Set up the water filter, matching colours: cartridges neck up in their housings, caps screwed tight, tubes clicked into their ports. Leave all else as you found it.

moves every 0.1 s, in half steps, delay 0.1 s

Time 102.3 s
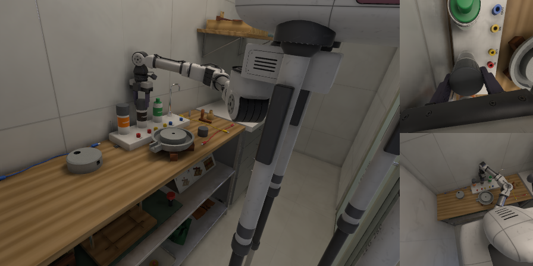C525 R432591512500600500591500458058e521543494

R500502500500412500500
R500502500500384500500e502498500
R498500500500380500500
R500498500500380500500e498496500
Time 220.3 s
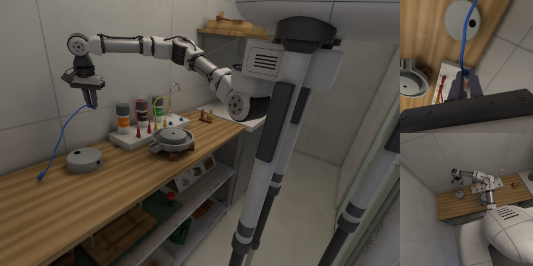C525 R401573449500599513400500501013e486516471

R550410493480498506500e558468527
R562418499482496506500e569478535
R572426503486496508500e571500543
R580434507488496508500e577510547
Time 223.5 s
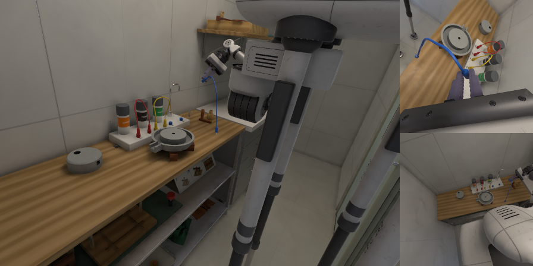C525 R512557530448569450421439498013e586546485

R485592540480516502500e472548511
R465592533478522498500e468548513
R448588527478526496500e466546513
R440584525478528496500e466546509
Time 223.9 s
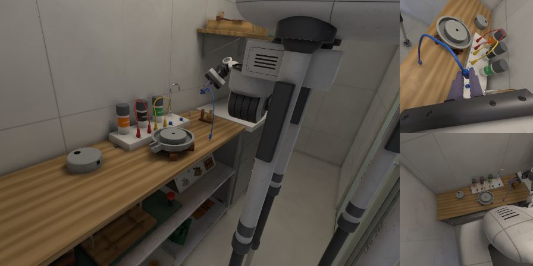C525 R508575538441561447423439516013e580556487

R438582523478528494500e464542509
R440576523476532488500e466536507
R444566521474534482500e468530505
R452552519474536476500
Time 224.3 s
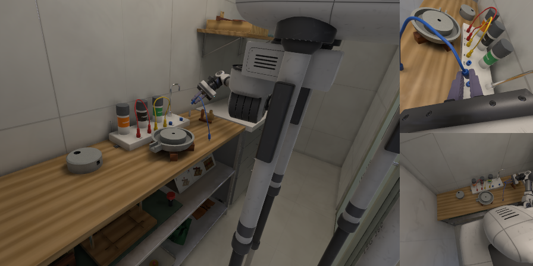C525 R496591542433556451426448542013e572563489

R460540515473536472500
R466532513473536468500
R470528513473534466500
R470526513473534468500
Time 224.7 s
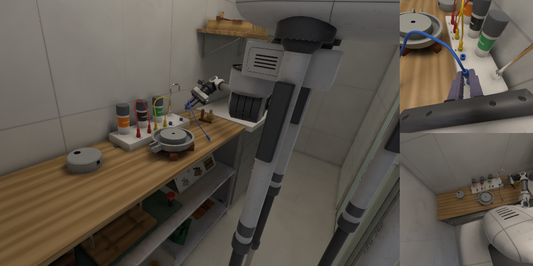C525 R488599545433560456430469565013e569564490

R472526511473532470500
R480528508480524476500
R488528504488514484500e482494506
R494520502
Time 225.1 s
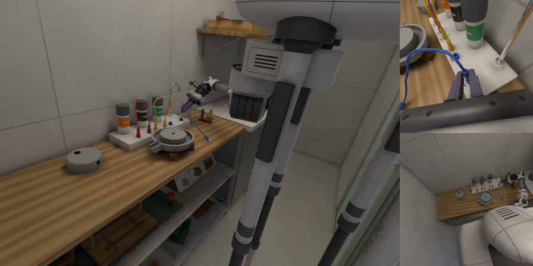C525 R483605547437566459443497582013e563562492

hold
R500500500500500500500
hold
hold
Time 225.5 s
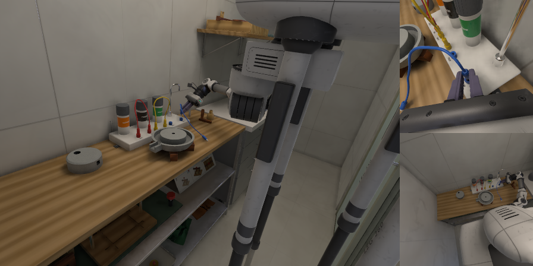C525 R482607547438567459445499583013e563562492

hold
hold
hold
R502506500
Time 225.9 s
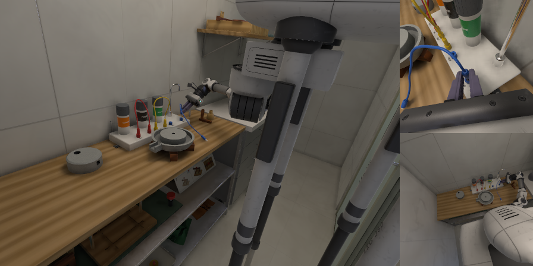C525 R482607547438567459445499583013e563562492

R502510498498500498500
R500516498
R498516498498500498500
R500516498500500498500
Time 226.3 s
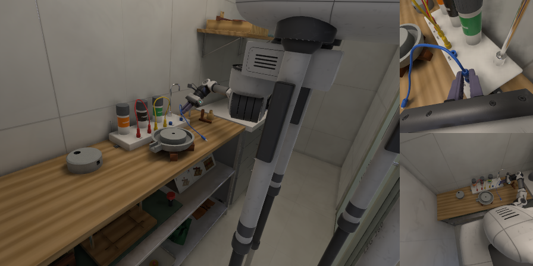C525 R482608547438567459445500583013e562563492

R500514500
R500512500
R500512500
R500512500
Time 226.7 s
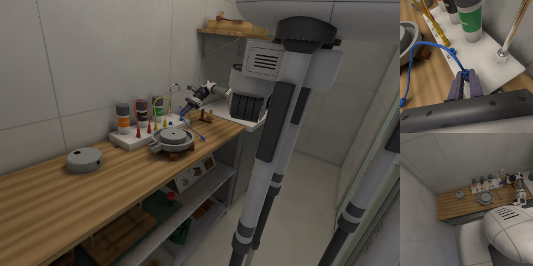C525 R482611547438567459445500583013e562564492

R500510500
hold
hold
R500514500
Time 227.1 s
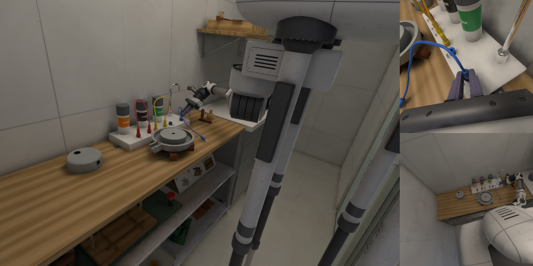C525 R482611547438567459445500583013e562565492

R500520500
R500528500
R500534500
R500538500
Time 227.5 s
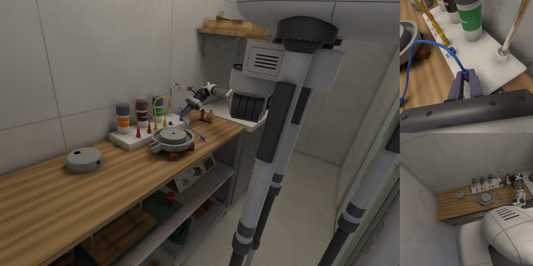C525 R482612547437566458445500583013e561565492

R500538500
hold
hold
R500528500
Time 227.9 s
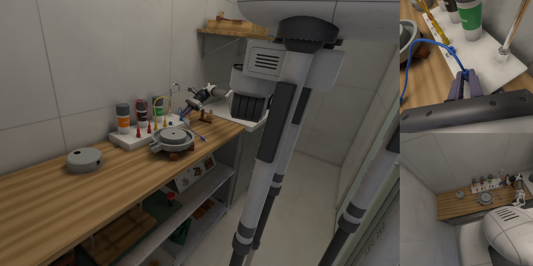C525 R482613547436565458444499583013e560567492

R500518500
R500508500e506488502
R500498500
hold
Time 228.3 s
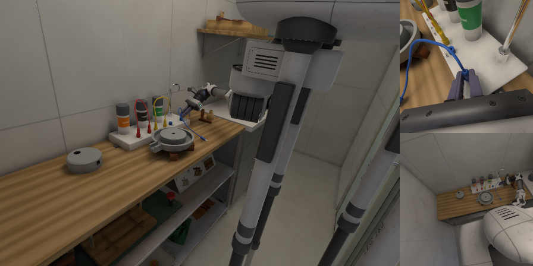C525 R482613547438566458445500583013e561565492

R500496500
hold
hold
R500500500
hold
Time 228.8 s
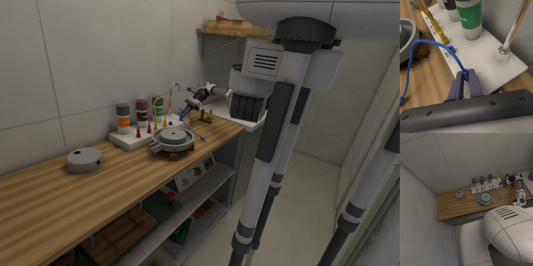C525 R482613547439567459445501583013e561565492

hold
hold
R500500500500500500515
hold
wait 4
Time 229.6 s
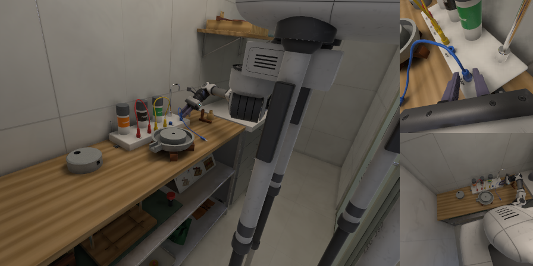C525 R482613547439567459445501583028e561565492

R504494502
R510480506
R524468508498502496500
R548466501496508488497
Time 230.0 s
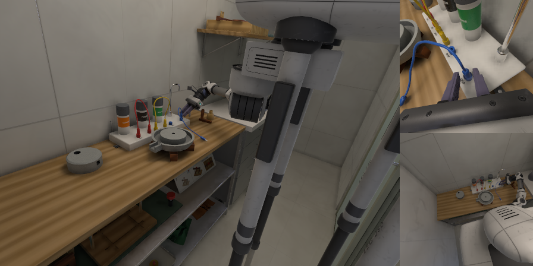C525 R484609548439568459445501583028e562563492

R570474489496514476500
R587488468493522462500e592462476
R593500450491530452500e599448470
R593506440491538446500e597440464
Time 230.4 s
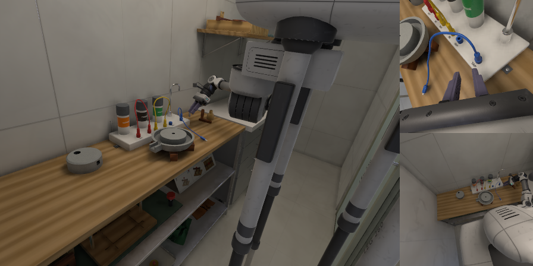C525 R498606544448577463457514589025e573559489

R583508436493542444500e581438463
R569508433497544442500e563430467
R551506431501546442500e540420475
R531510429503550444500e522418482
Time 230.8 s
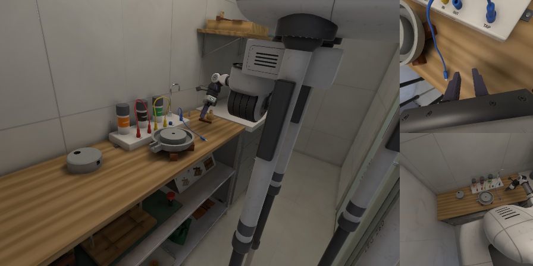C525 R515608529476594474499526596025e593542481

R509506428507552446500
R491504426513552448500
R477506430515548452500
R469504441515542462500e438440521
